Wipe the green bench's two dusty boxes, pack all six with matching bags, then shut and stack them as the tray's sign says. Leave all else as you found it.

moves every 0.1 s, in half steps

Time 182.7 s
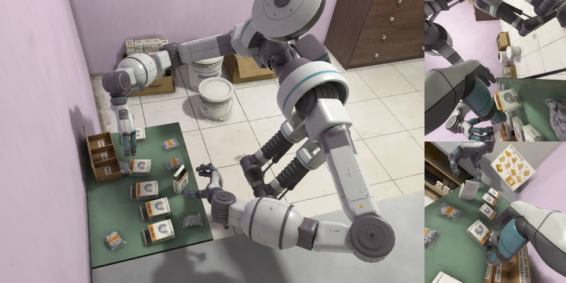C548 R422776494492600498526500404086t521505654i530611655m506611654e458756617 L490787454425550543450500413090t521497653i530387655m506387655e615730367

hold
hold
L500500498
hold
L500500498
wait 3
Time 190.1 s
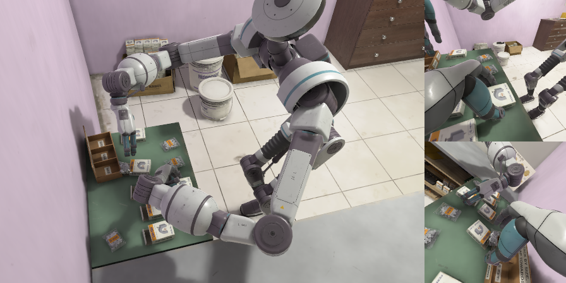C548 R422776494492600498526500404086t521505654i530611655m506611654e458756617 L475803461548587513526500403066t522487653i530400655m506401654e552752380

Lt500506500i500493500m499491501
Lt500508500i500493500m499487501
Lt500505500m499487501
Lt500501500m499489501
hold
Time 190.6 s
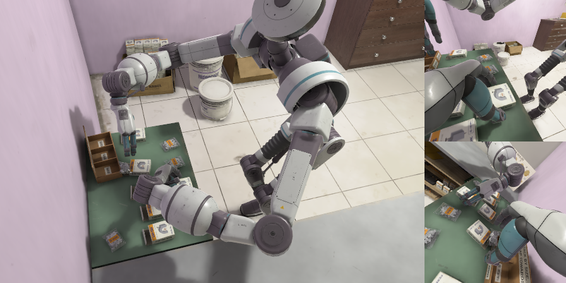C548 R421776494492600498526500404086t521505654i530611655m506611654e458756617 L475803461548587513526500403081t522494654i530392655m506392654e552752380

L500500502m499493501
L494478501
L487448498m499496500
L485420497m500503500e484468493
L490412492498500502500t500499500i500501500m500500499e490460488
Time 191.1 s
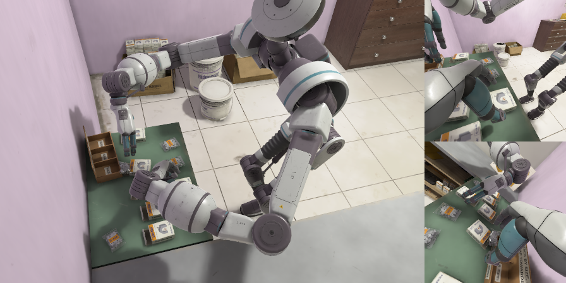C548 R421776494492600498526500404086t521505654i530611655m506611654e458756617 L473796461548587513526500403084t522493653i530392655m505385655e550749379

L505422473496500511500t500496500i500504500m501504500
L519440450494500523500m500506500
L532470431492500532500t500496500i500504500m500510500
L537494424491500536500t500497500m500505500
L539510424491500536500t500497500m500505500
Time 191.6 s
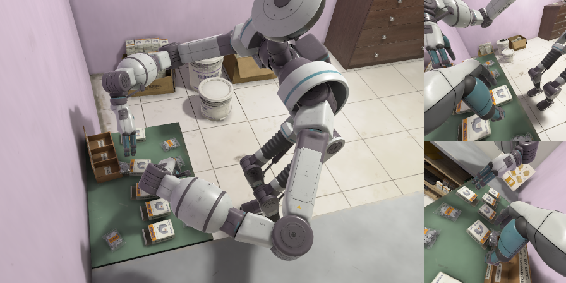C548 R421776494492600498526500404086t521505654i530611655m506611654e458757617 L476782448529595507526500403072t522488653i530397655m506395655e564739371

L536512422491500536500i500502500m500501500e614460466
L536512422491500538500t499500500i500501500m500501500e617452472
L537512424491500538500t500499500i500501500m500501500
L534512433490500534500t500494500i500504500m500503500
L526510444491500528500t500499500i500499500m500501500
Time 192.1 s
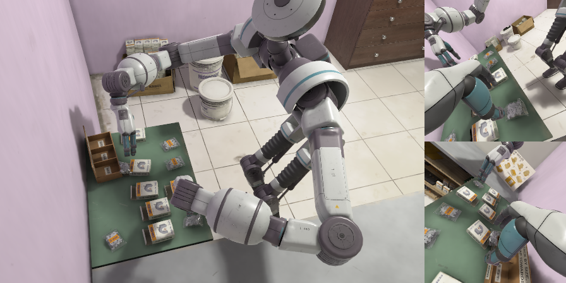C548 R421776494492600498526500404086t521505654i530611655m506611654e458756617 L484785428497600499526500403067t522485654i530399655m506397655e593728365

L514506467495500515500t500501500i500499500
L504502487
Li500499500
hold
hold
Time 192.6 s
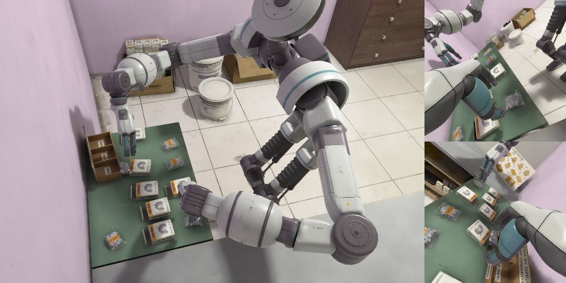C548 R421776494492600498526500404086t521505654i530611655m506611654e458756617 L486786424490599497526500403068t521486653i530398655m506397655e599725364

hold
hold
L500500502
hold
hold
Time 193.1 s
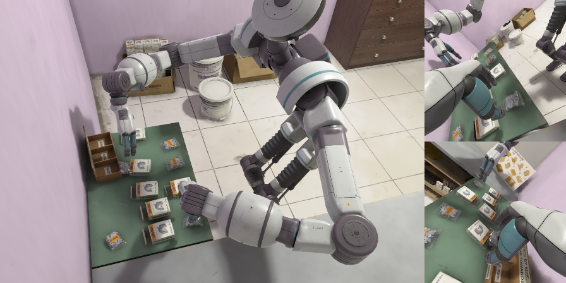C548 R421776494492600498526500404086t521505654i530611655m506611654e458756617 L486786424490599497526500403068t521486653i530398655m506397655e599725364

hold
Ri499501500m500499500
Rt500496500i498505500m500486498
Rt500489500i495512500m501459478
Rt500484499i493515499m502451455
Rt500487498i494511498m502462450
Rm502484467
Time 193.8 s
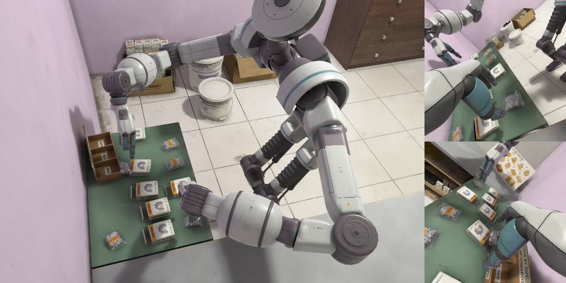C548 R421776494492600498526500404083t521489653i523628653m508559611e458756617 L486786424490599497526500403068t521486653i530398655m506397655e599725364

Ri499502499
Rm500499493
Rm500500494
R496506491496498499500t500508501i499498500 L498502511500500502500t500503500i500497500m500498500
R486518468487492496500t500511501i499496500 L495504538499500504500t500505500i500495500m500495500
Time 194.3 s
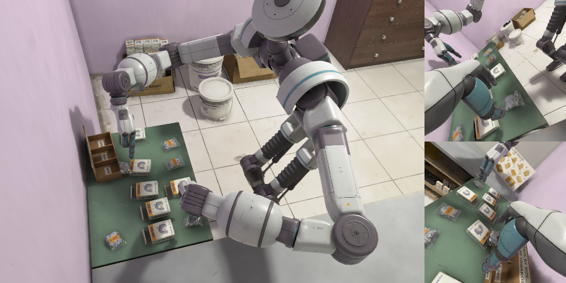C548 R421776494492600497527499404080t521489652i522624654m509554593e458757617 L486786425490599497526500403069t521486653i530397655m506397655e599725364

R476530446480488493500t500513501i499494500 L490506567499500506500
R470534438476486492500t500506500i500495499 L485508594498498509500
R474528446478488494500t500506500i500496498 L482508607498498513500e458530506
R484516470i500504499 L483508615496500513500t500501500e449534508
Rt500502500i500505499 L486506608496500513500e447536510
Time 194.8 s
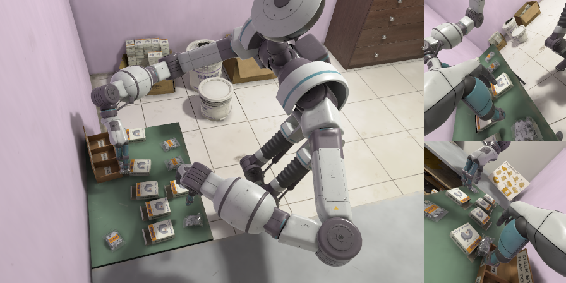C548 R416783481499598481536482408061t521503653i521615655m509554593e459764606 L482788447482598494527499404077t521491653i530393655m506393655e590732365

Rt500501500i500500499 L489506592498498511500
Ri500498499 L491506563500498508500
Ri500497500 L493502530501500504500
Rt500503500i500498500
Rt500508501i500493501m500500498
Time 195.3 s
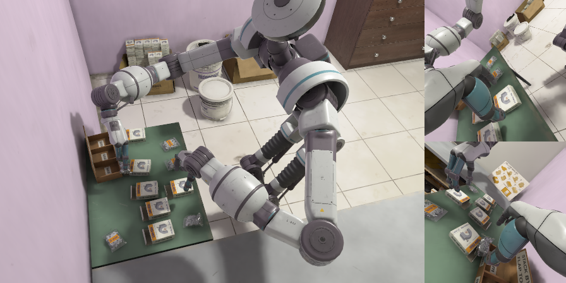C548 R416783481498598481535483408060t521504653i521614655m509554593e459764607 L479789461477597493528499404078t521491653i530393655m506393655e582738368

Rt500500501i500498500m500500501
R500502502t500497500m500500501
R501522504m500500501
R501548506
R501560506
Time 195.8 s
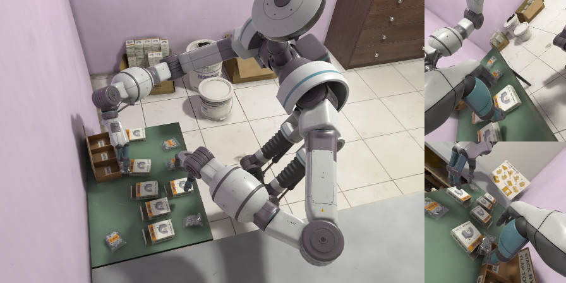C548 R416787481498598481535483408059t521504653i521612655m509554593e460766607 L480789461477597493528500404078t521491653i530393655m506393655e582738368

R500552502
R499542496
R501538494
R501526496
hold
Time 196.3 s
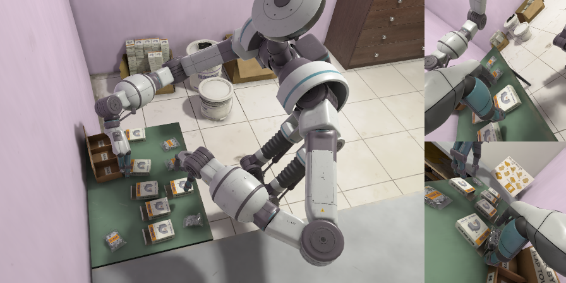C548 R416798481498598481535483408059t521503653i521612655m509554593e463770607 L479789461477597493528500404078t521491653i530393655m506393655e582738367

hold
Rt500501500
Rt500505500i500496500
Rt500508500i500493500
Rt500505500i500493499
Rt500504500
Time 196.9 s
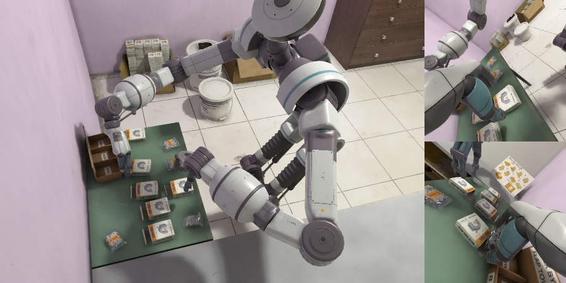C548 R416798481498598481535483408050t521510653i521606654m509554593e463770607 L479789461477597493528500404078t521491653i530393655m506393655e582738368

Rt500504498i500496497
Rt500503499i500497500
Rt500505500i501493497m500500498
Rt500508501i501490497m500499496
Rt500509501i501490497
